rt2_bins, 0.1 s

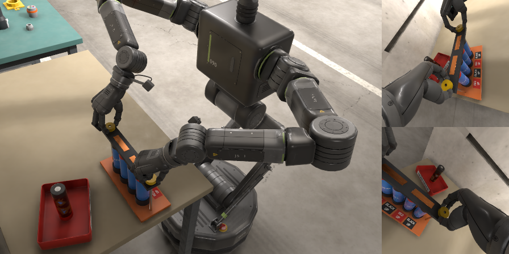R 483 -59 177, 0 1 -100, 99 10 0, 23, tips 15 28 124, 24 65 125, 6 67 125, -10 42 56, -22 42 51. L 491 184 176, 0 0 -100, -58 81 0, 22, tips 17 -28 124, 24 -65 125, 6 -66 125, -10 -43 56, -22 -42 51. Base. Camera 805 651 925, -49 -52 -69, -78 62 9

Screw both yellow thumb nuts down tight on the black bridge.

0 128 128 128 128 128 94 234 128 128 128 128 128 128 128 128 128 128 128 128 128 128 128 128 128 128 128 127 94 235 128 128 128 128 128 128 128 128 128 128 128 128 128 128 128 128 128 128
